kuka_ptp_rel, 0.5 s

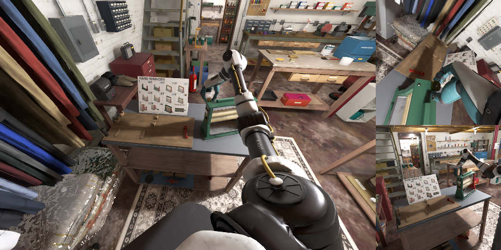R joints 52 50 70 72 -105 -52, 509 -505 270, 0 0 -100, 65 76 0, 26, tips 15 23 124, 24 63 126, 7 63 125, -10 40 66, -21 39 59. Torso joints 346. Base. Head -35 43. Camera 79 -52 674, 57 -41 -71, -57 -82 2

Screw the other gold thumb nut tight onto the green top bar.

PTP_REL {A1 -7.64, A2 3.89, A3 9.21, A4 1.12, A5 8.25, A6 14.42}
GRIP(8.3)
SET_thumb({thumb_x 0.1, thumb_y 4.6, thumb_z -1.5})
SET_index({index_x -0.2, index_y -4.9, index_z -1.0})
SET_middle({middle_x 0.0, middle_y -2.9, middle_z -0.8})
SET_ring({ring_x 0.1, ring_y -0.1, ring_z -4.3})
SET_little({little_x 0.4, little_y 0.1, little_z -3.7})
